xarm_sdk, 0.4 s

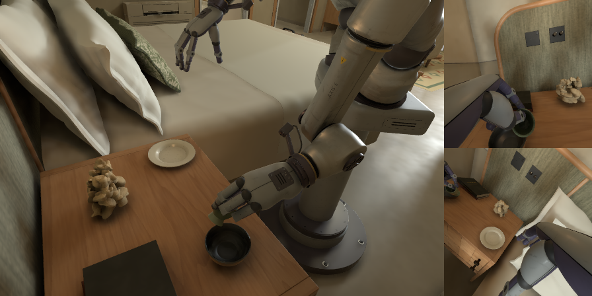R 547 158 234, 0 0 -100, 73 68 0, 106, tips 16 -12 136, 28 115 137, 6 116 138, -18 116 134. L 439 595 100, 65 -1 -76, -50 -75 -43, 0, tips 17 -44 136, 23 -58 137, 6 -36 93, -11 -27 76. Camera 418 939 487, 6 -81 -58, -99 -10 4
right.set_servo_cartesian([547.2, 157.6, 234.5, -180.0, 0.0, 132.7])
right.set_gripper_position(850)
right.move_thumb(16.4, -12.1, 135.7)
right.move_index(28.4, 114.7, 137.3)
right.move_middle(5.5, 115.8, 137.9)
right.move_ring(-17.6, 115.8, 133.9)
left.set_servo_cartesian([438.7, 595.0, 100.4, -150.6, -29.6, -49.4])
left.set_gripper_position(0)
left.move_thumb(17.4, -44.0, 136.1)
left.move_index(23.0, -58.1, 137.1)
left.move_middle(5.5, -36.2, 93.3)
left.move_ring(-10.9, -27.4, 75.7)

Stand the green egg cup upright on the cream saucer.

right.set_servo_cartesian([547.3, 157.6, 234.6, -180.0, 0.0, 132.7])
left.set_servo_cartesian([481.2, 534.1, 107.0, -161.5, -26.9, -57.5])
left.move_thumb(18.2, -63.6, 128.3)
left.move_index(21.5, -39.7, 128.3)
left.move_middle(5.5, -34.0, 87.6)
left.move_ring(-10.9, -27.8, 71.0)
